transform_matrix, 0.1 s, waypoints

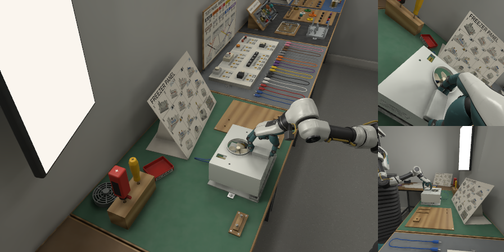R 457 -414 129, 1 1 -100, 87 -49 0, 55, tips 15 12 124, 24 82 125, 7 82 125, -10 43 55, -22 42 51. Base. Camera 736 376 927, -2 -76 -64, -100 5 -3
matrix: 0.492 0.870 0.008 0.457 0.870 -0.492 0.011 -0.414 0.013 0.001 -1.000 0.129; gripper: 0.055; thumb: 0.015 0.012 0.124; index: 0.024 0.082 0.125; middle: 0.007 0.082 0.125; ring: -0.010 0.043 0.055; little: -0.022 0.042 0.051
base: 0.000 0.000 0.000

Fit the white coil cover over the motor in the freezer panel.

matrix: 0.504 0.864 0.008 0.457 0.864 -0.504 0.007 -0.414 0.010 0.004 -1.000 0.124; gripper: 0.040; thumb: 0.020 0.061 0.107; index: 0.021 0.054 0.119; middle: 0.006 0.056 0.118
